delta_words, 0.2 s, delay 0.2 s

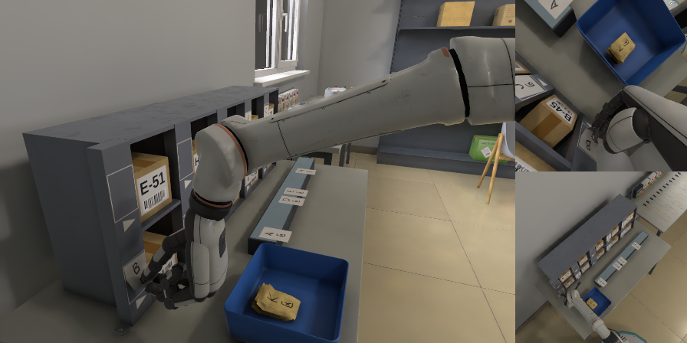R -179 383 453, -83 54 11, 53 84 -13, 0, tips 22 55 176, 33 74 178, 9 75 178, -14 57 91, -30 55 83. Base. Camera 485, 0 36 93, 100 -1 0

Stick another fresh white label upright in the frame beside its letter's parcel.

R left 11 down 12 away 4 tipaway 4 tipleft 11t500501500i501499501m499501500r500500500l500500500 B500500500
